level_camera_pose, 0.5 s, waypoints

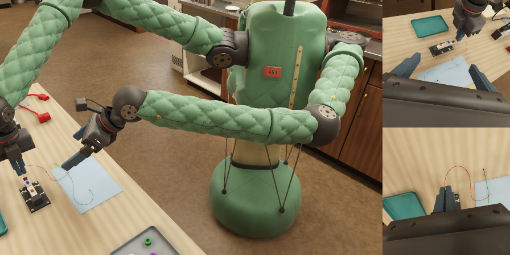R -493 601 628, -4 100 5, 76 0 65, 1. L -304 494 592, -78 62 -7, -9 0 100, 110. Camera 644, 0 58 81, 100 0 0
R377650407496600505576500565001 L424623398422562493491500600110

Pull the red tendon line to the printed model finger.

R379650404492599509576500565005
